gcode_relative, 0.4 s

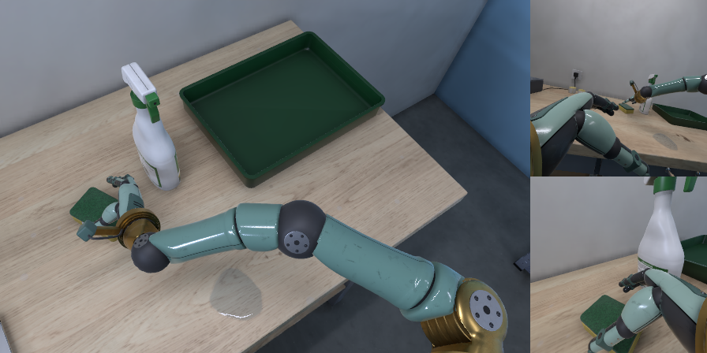R 627 -300 62, 77 -2 -64, -3 -100 0, 81, tips 13 -10 103, 17 89 104, 3 89 105. L 384 91 134, -25 -87 -42, -89 38 -26, 81, tips 13 10 103, 18 -89 104, 3 -89 105. Camera 328 -4 736, 4 -53 -85, -98 -18 6

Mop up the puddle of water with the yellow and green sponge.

T1 G91 G1 X0.2 Y-0.8 Z-6.4
T2 G91 G1 X-0.2 Y-0.4 Z-6.6
